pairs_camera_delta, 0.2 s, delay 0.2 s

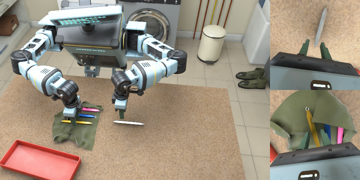R -293 148 1228, -1 71 71, 10 -70 70, 38. L -60 111 1203, -1 70 71, -11 70 -70, 38. Base. Camera 995, 1 -71 -70

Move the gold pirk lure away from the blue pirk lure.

R: position x=+0 y=+6 z=+6 rotation rx=-0.2 ry=+0.0 rz=+0.0 | L: position x=-9 y=-6 z=+1 rotation rx=+0.1 ry=-0.1 rz=+0.0 | base forward=+0 left=+0 turn_left=+0.0
